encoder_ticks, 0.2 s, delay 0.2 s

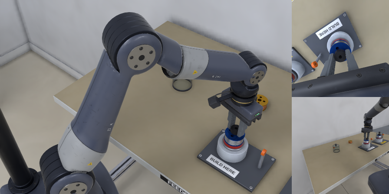R joints 3 36 78 0 65 169, 546 -22 116, 1 0 -100, -15 99 0, 28. Torso joints 516. Base. Camera 49 -527 891, 29 66 -69, 90 -43 -4
2078,2456,2938,2048,2791,3966,28,516,0,0,2048

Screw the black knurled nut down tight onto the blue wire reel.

2077,2457,2940,2048,2789,3966,39,516,0,0,2048
